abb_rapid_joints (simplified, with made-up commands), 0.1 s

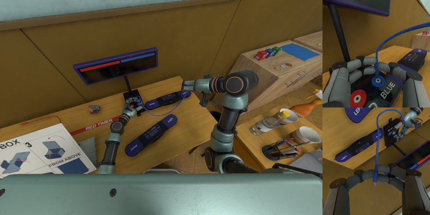R joints 19 1 135 34 -110 -67, 501 -122 270, 55 51 -66, -19 85 49, 4, tips 0 -12 129, 12 9 130, -12 8 131. L joints -9 0 101 75 -21 10, 584 156 88, 94 -35 -7, -35 -93 -7, 3, tips 0 11 129, 12 -8 130, -12 -9 131. Torso joints 659. Base. Head 0 55. Camera 125 0 650, 57 0 -82, 0 -100 0
T_ROB_R: MoveAbsJ [19.2,1.1,134.6,33.6,-110.0,-66.8], v10, fine, tool0;
T_ROB_R: g_MoveTo 3.8;
T_ROB_R: Set_thumb [0.0,-12.2,129.2];
T_ROB_R: Set_index [11.5,9.2,130.1];
T_ROB_R: Set_middle [-11.5,8.3,130.6];
T_ROB_L: MoveAbsJ [-9.4,-0.1,100.8,75.1,-21.0,10.2], v10, fine, tool0;
T_ROB_L: g_MoveTo 2.6;
T_ROB_L: Set_thumb [0.0,11.4,128.9];
T_ROB_L: Set_index [11.5,-8.1,130.0];
T_ROB_L: Set_middle [-11.5,-8.6,130.9];
Set_torso [659.5];
Set_base [0.0,0.0,0.0];
Set_head [-0.1,55.1];

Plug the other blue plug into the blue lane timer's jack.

T_ROB_R: g_MoveTo 0.0;
T_ROB_R: Set_thumb [0.0,-4.8,125.2];
T_ROB_R: Set_index [11.5,3.4,127.1];
T_ROB_R: Set_middle [-11.5,1.4,126.6];
T_ROB_L: MoveAbsJ [-9.1,-0.7,99.8,75.8,-20.9,8.4], v40, fine, tool0;
T_ROB_L: g_MoveTo 0.0;
T_ROB_L: Set_thumb [0.0,-2.0,119.9];
T_ROB_L: Set_index [11.5,2.7,123.9];
T_ROB_L: Set_middle [-11.5,4.4,122.8];
